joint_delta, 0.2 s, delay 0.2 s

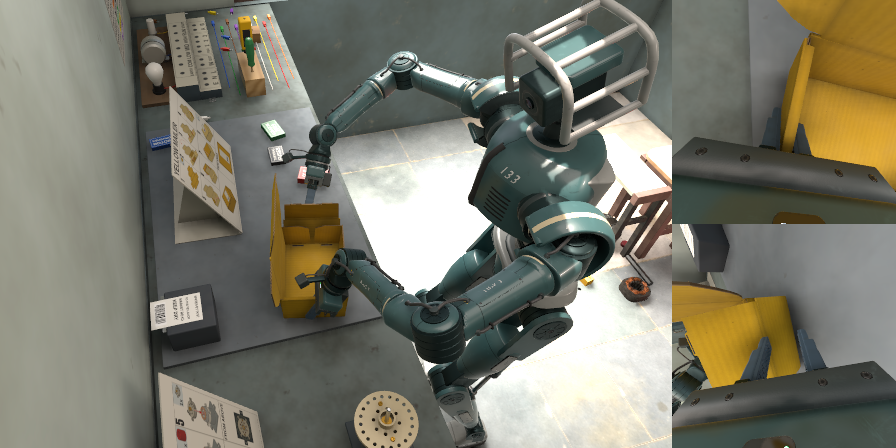R joints 80 53 -99 91 122 -38 23, 530 -158 87, 24 69 -69, -2 -71 -71, 38. L joints 88 32 -111 98 58 -60 78, 533 123 34, 42 -2 -91, -2 -100 1, 10. Torso joints 430. Base. Camera 545 846 1148, -6 -67 -74, -100 7 2

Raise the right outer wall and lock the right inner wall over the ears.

R590440438527387494670516 L476492485491448517531499 T499 B500500500
